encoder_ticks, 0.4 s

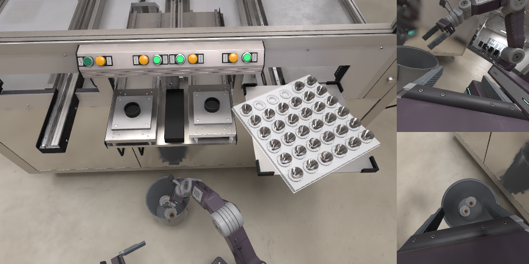R joints 13 36 96 40 29 110, 575 -218 371, 45 22 -86, 43 -90 0, 110. L joints 12 69 71 62 102 49, 438 38 393, -30 -94 -14, -93 26 25, 110. Torso joints 64. Camera 177 -8 1632, 37 -39 -84, -73 -68 0
2191,2463,3135,2501,2383,3298,110,2185,2837,2852,2748,3211,2611,110,64

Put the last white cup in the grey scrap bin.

done
